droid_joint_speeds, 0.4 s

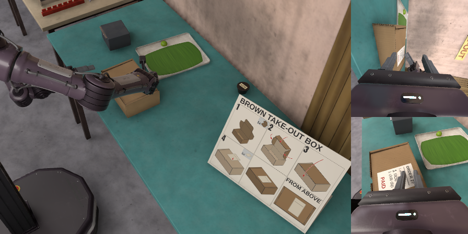R joints 60 36 -98 63 -18 28 -133, 586 -91 103, 24 76 -61, 96 -28 3, 21. L joints 9 14 -91 84 83 -17 -69, 409 -3 143, 98 -3 -18, 18 -1 98, 70. Torso joints 931. Base. Camera 56 -1154 1254, 36 54 -77, 83 -55 0

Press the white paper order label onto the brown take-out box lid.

[-0.08, -0.21, -0.01, -0.20, 0.06, -0.02, 0.00, 0.81, 0.00, -0.01, 0.00, -0.01, 0.00, 0.00, 0.00, 0.36, 0.001, 0.000, 0.000, 0.000]
